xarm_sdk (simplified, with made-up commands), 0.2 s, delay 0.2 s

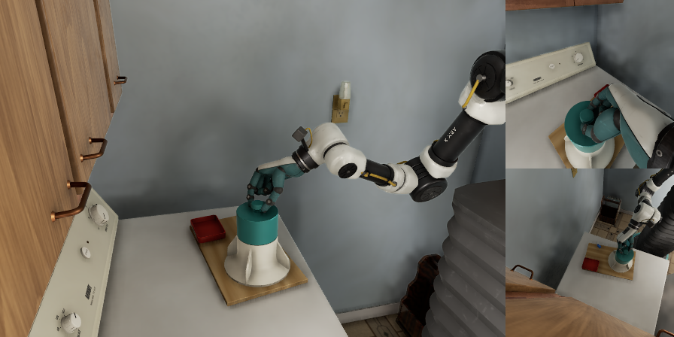R 477 -341 187, 50 35 -79, 58 -82 0, 12, tips 14 28 124, 15 66 125, 6 44 64, -10 41 57, -21 41 52. Base. Camera 693 428 634, -23 -88 -40, -97 26 0
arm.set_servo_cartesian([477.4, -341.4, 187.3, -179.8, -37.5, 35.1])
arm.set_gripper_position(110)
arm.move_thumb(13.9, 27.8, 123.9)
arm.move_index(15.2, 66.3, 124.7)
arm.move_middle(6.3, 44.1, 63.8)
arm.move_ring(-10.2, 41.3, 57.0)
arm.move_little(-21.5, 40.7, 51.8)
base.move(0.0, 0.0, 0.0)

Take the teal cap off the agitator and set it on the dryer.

arm.set_servo_cartesian([476.9, -341.3, 192.0, -180.0, -37.7, 35.3])
arm.set_gripper_position(0)
arm.move_thumb(16.7, 44.5, 119.9)
arm.move_index(17.5, 51.4, 120.2)
arm.move_middle(6.3, 44.9, 62.6)
arm.move_ring(-10.0, 42.6, 55.7)
arm.move_little(-20.9, 40.5, 51.9)
base.move(0.0, -0.1, 0.0)
